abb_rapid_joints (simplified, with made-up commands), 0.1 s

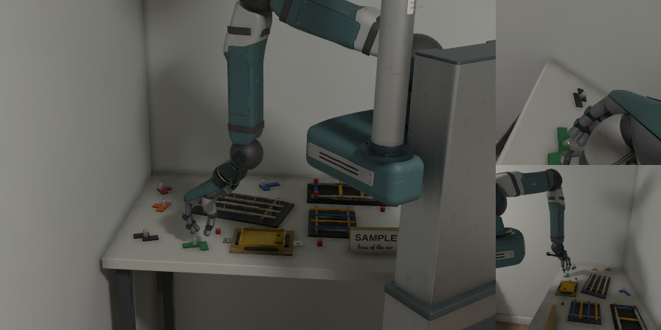R joints -32 63 118 -38 0, 447 259 52, 0 1 -100, 85 52 0, 19, tips 15 30 125, 21 64 126, 4 63 126. Torso joints 810. Camera -823 924 768, 79 -50 -36, -53 -85 0
MoveAbsJ [-31.9,62.9,117.9,-38.1,0.5], v10, fine, tool0;
g_MoveTo 18.6;
Set_thumb [15.0,30.0,124.6];
Set_index [21.2,63.7,125.7];
Set_middle [3.6,63.4,125.5];
Set_torso [810.1];

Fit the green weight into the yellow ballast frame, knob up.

MoveAbsJ [-31.1,65.6,114.0,-36.8,5.5], v200, fine, tool0;
g_MoveTo 16.4;
Set_thumb [15.1,30.5,124.6];
Set_index [21.2,61.8,125.7];
Set_middle [3.6,62.4,125.5];
